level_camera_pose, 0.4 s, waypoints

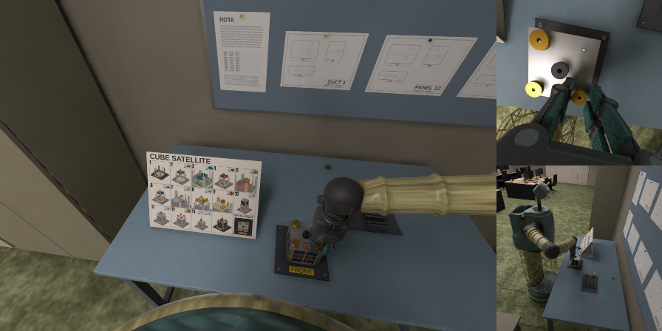R 218 610 304, 0 100 0, 97 0 -25, 27. Base. Camera 748, 0 68 73, 100 0 0
R554652326500600500597500475027 B500500500

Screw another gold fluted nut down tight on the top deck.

R554652326500600500583500555027
